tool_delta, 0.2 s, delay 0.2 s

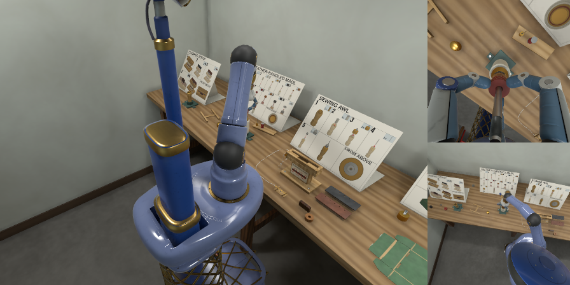R 155 696 1217, -1 99 14, 73 10 -67, 30, tips 0 -23 131, 20 11 132, -19 11 131. Base. Camera 1659, -1 60 80, 100 3 0

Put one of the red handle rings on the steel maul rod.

R500500500500500500502t500499500i501500500m499501500 B500500500
